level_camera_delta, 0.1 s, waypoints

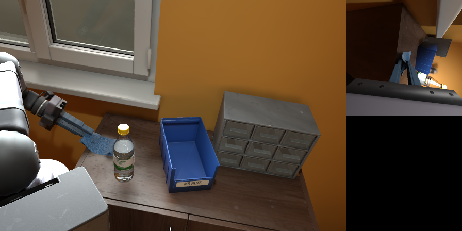R -239 701 732, 87 47 -13, 47 -88 -6, 20. Camera 738, 6 62 78, 99 -10 0

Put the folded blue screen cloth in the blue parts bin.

R500500500500500500497
